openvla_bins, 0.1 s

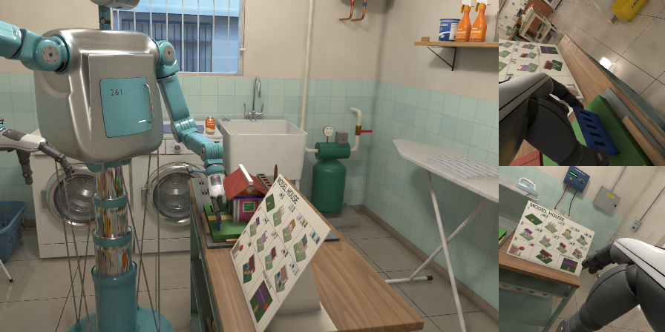R -478 22 1030, 30 84 46, 95 -21 -25, 96, tips 15 -12 123, 21 106 124, 4 106 125. L -107 168 1471, 10 95 30, -20 -28 94, 44, tips 15 -7 125, 15 -87 126, 6 -45 63. Base. Camera 1450, 4 -96 -27

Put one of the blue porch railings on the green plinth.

128 128 128 128 128 128 255 128 128 128 128 128 128 128 128 128 128 130 129 128 128 128 76 128 128 128 128 128 128 128 128 128 128 128 128
